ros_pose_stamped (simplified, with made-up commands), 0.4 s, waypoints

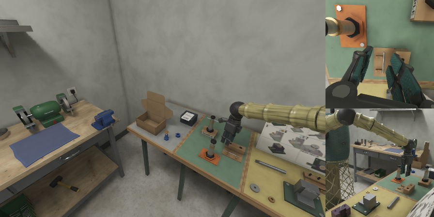R 860 75 118, -1 0 -100, 97 -26 -1, 41. Camera 123 53 724, 69 51 -52, 59 -81 0
pose: {position: {x: 0.8597, y: 0.0753, z: 0.1180}, orientation: {x: -0.793, y: -0.609, z: 0.004, w: 0.004}}
gripper: {position: 0.0409}

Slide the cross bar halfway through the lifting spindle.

pose: {position: {x: 0.8730, y: 0.0653, z: 0.0683}, orientation: {x: -0.707, y: -0.707, z: -0.002, w: 0.003}}
